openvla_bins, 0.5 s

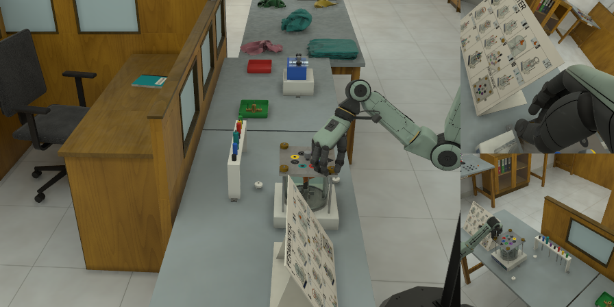R 322 46 1777, 3 88 48, -83 29 -48, 19, tips 39 43 146, 30 81 150, 8 81 150, -13 48 79. Base. Camera 1151, -3 -87 -49

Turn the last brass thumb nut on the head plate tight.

138 130 125 128 128 128 52 134 122 130 129 127 128 128 122 128 128 128 128 128 128 127
